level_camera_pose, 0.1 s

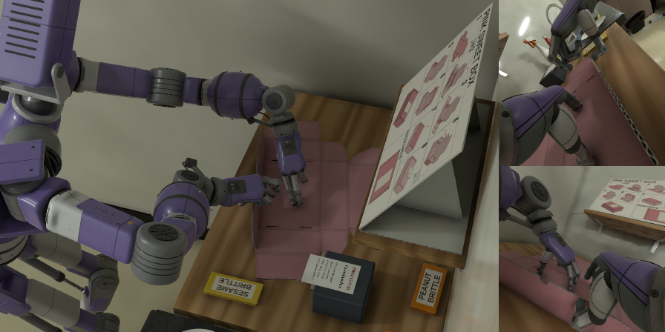R -18 1399 1202, 40 87 30, 91 -42 2, 27, tips 15 18 106, 16 78 107, 6 43 74, -10 40 66. L 56 1449 1283, 19 98 -1, -9 3 100, 90, tips 8 5 124, 22 -100 126, 6 -100 126, -10 -41 62. Base. Camera 2304, -3 73 68, 100 4 0
R495850550540587530591458502027t500500500i500500500m500500500r500500500 L514862571519598499491503600090t500500500i500500500m500500500r500500500 B500500500

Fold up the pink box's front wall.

R496850551539587530591458502028 L514867572517598499490503599090t507499501i501500500m500500499
